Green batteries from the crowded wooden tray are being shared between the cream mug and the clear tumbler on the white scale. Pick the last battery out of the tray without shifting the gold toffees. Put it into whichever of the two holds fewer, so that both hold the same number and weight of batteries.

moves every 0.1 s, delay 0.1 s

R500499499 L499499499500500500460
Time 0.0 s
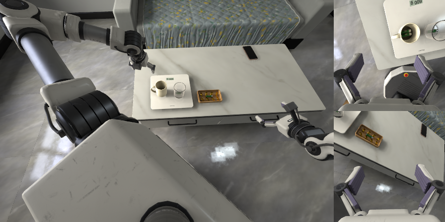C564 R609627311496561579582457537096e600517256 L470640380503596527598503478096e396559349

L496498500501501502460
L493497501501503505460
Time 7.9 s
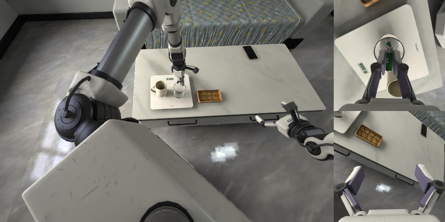C565 R609627311496561579582457537096e599517256 L523672383516598493462500408013e494546362

hold
hold
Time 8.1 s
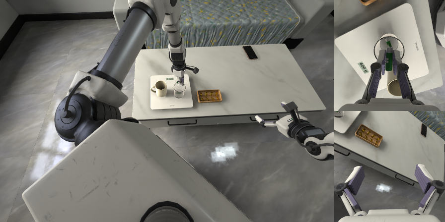C565 R609627311496561579582457537096e599517256 L523672383516599494461500408013e495546362

hold
L500500499
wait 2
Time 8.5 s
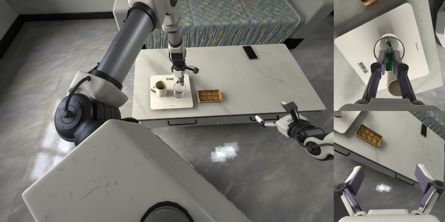C565 R609627311496561579582457537096e599517256 L523672383516599494461500408013e495546362

hold
L500503499
L500509498
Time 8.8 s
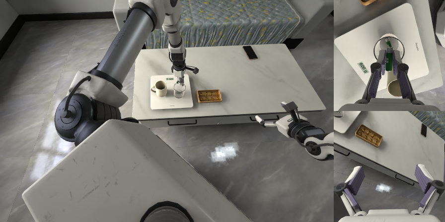C565 R609627311496561579582457537096e599517256 L523672383516599494461500408013e495546362

L500518499
L500526499
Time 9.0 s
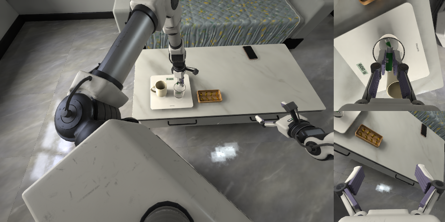C565 R609627311496561579582457537096e599517256 L523675383516599493461500408013e495548362

L500533499
L500535499
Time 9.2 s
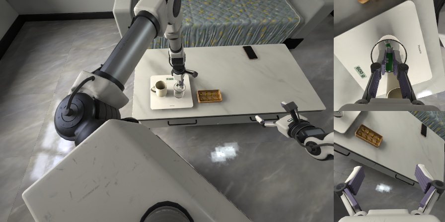C565 R609627311496561579582457537096e599517256 L523681383516599493461500408013e497553362

L499530499
L499523499
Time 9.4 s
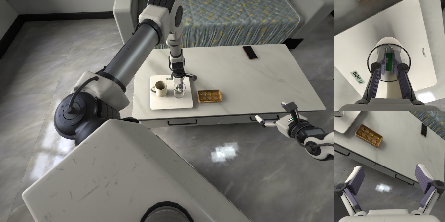C565 R609627311496561579582457537096e599517256 L523689383515599493461500408013e499560362

L500515499
L500509499
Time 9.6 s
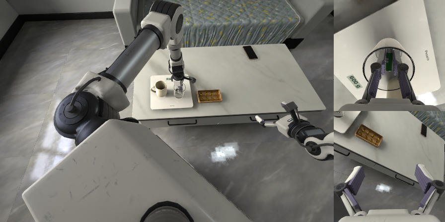C565 R608627311496561579582457537096e599517256 L523693383516599493462500408013e500565362

L500504499
hold
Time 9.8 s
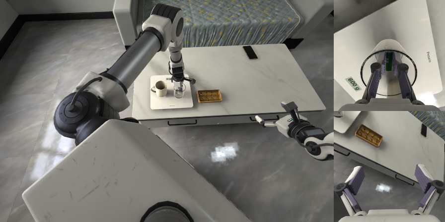C565 R608627311496561579582457537096e599517256 L523695383516599493462500408013e500567362

hold
hold
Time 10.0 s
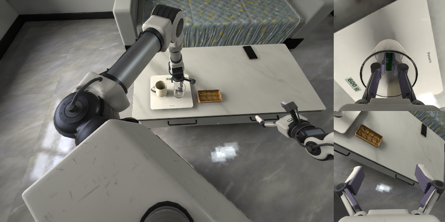C565 R609627311496561579582457537096e599517256 L523696383516599494462500408013e500568362

L499498499500500500510
L499499499500500500507
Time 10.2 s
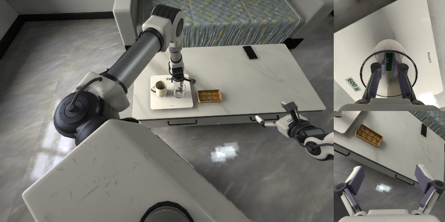C565 R609627311496561579582457537096e599517256 L523695383516599494462500408014e500568362

hold
L500499499
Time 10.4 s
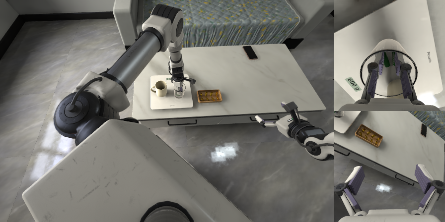C565 R609627311496561579582457537096e599517256 L523695383516599493462500408020e500568362

L500498499
L500493499
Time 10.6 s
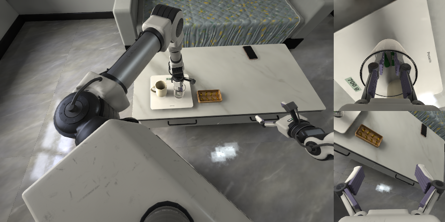C565 R609627311496561579582457537096e599517256 L523695383516599493462500408020e500568362

L500487499
L500476499
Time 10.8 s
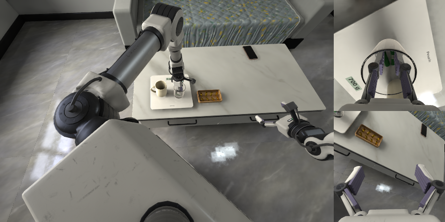C565 R609627311496561579582457537096e599517256 L523694383516599494461500408020e500567362

L499467499
L498457500
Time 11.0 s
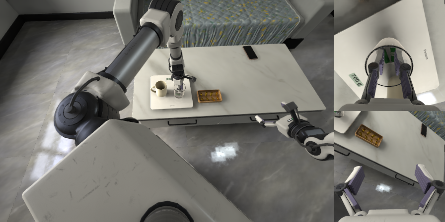C565 R608627311496561579582457537096e599517256 L523688383516599494462500408020e499563362

L495452501501500498500
L489449504504500494500
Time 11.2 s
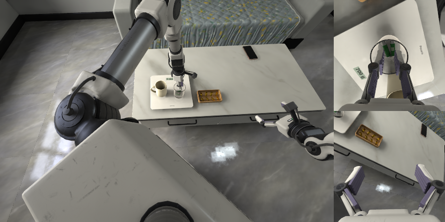C565 R608627311496561579582457537096e599517256 L523679383516598494462501408020e497555362

L483451507506499491500
L481454508506499490500
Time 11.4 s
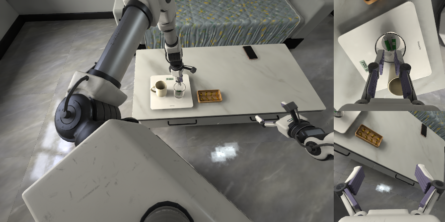C565 R608627311496561579582457537096e599517256 L520669384522598498462506408020e490545363

L482461507505499491500
L487472505504500494500
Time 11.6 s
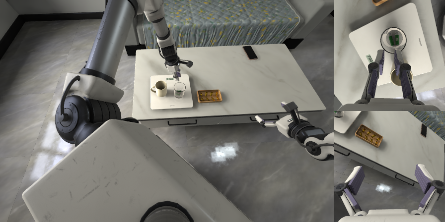C565 R609627311496561579582457537096e599517256 L516660386529596502463513408020e480537364

L493482503503500496500
L497491501
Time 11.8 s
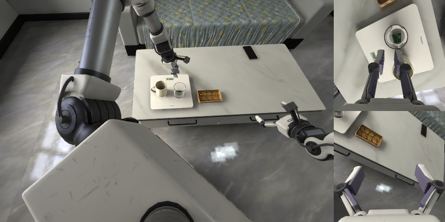C564 R609627311496561579582457537096e599517256 L514655387533594505464517408020e471532364

hold
hold
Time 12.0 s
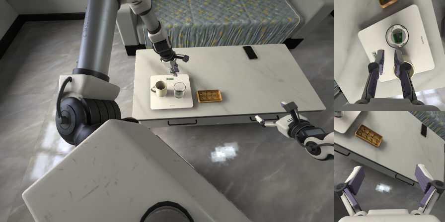C565 R609627311496561579582457537096e599517256 L514653388534594505464518408020e467531364

hold
hold
